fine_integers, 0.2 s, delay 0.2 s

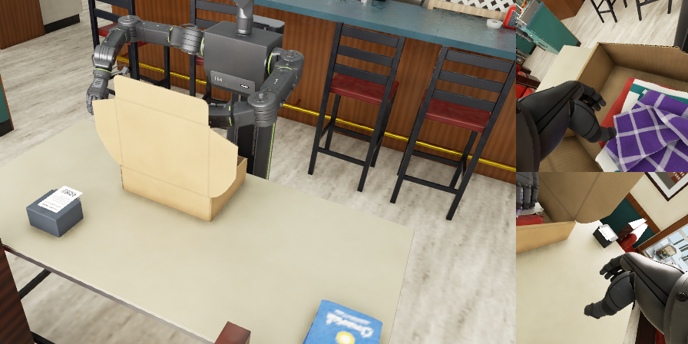R 439 -388 188, 0 1 -100, 97 25 0, 59, tips 13 4 105, 17 75 105, 3 75 106, -10 75 103, -23 76 91. L 472 -69 101, 8 21 -97, 40 89 23, 40, tips 12 -13 104, 18 -66 105, 3 -65 105, -11 -66 102, -23 -68 92. Base. Camera 1625 702 1031, -77 -28 -58, -41 91 9
43851,-38757,18811,-19190,-24787,-90,5872,1250,364,10469,1736,7496,10538,332,7494,10564,-1028,7521,10253,-2339,7632,9129,47220,-6934,10144,6411,30190,3527,4036,1226,-1265,10408,1775,-6578,10541,337,-6544,10520,-1066,-6553,10222,-2327,-6808,9218,0,0,0

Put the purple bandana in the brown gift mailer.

43847,-38748,18816,-19193,-24790,-84,5843,1274,331,10456,1732,7522,10510,345,7526,10560,-1025,7533,10253,-2332,7641,9134,47628,-8071,8514,4166,29904,6426,4029,1245,-1340,10401,1770,-6528,10533,350,-6584,10526,-1110,-6522,10212,-2287,-6746,9196,-7,-19,0
